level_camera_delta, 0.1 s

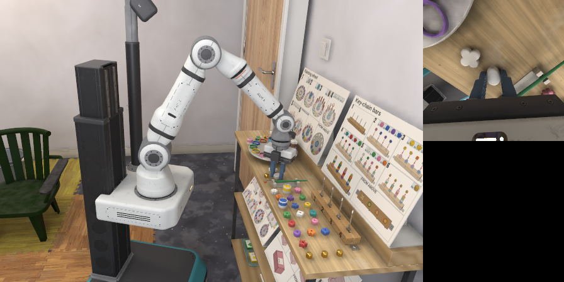R 270 643 1134, 0 100 0, 82 0 -58, 25. Base. Camera 655, 1 41 91, 100 -2 0

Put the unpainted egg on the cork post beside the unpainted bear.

R502497500500500500494 B500500500
